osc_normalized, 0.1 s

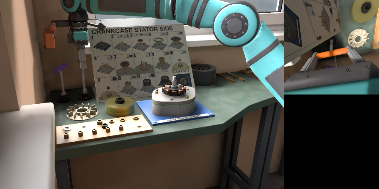R 982 -245 148, -1 1 -100, -43 90 1, 89. Base. Camera 611 691 396, 14 -92 -36, -99 -14 -1

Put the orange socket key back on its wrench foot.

[0.001, 0.000, -0.022, 0.000, 0.000, 0.000, -0.44, 0.000, 0.000, 0.000]
